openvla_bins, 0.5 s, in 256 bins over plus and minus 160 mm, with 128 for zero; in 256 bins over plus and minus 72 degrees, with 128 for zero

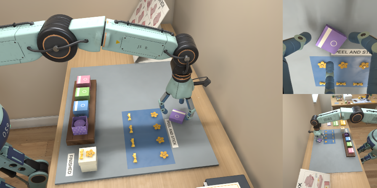R 132 55 879, 3 73 68, -39 64 -66, 74, tips 0 -45 147, 39 23 147, -39 22 147. Base. Camera 673, 1 -75 -66

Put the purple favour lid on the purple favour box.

130 131 132 128 129 128 133 128 128 128 128 128 128 128 128 128 128 128 128
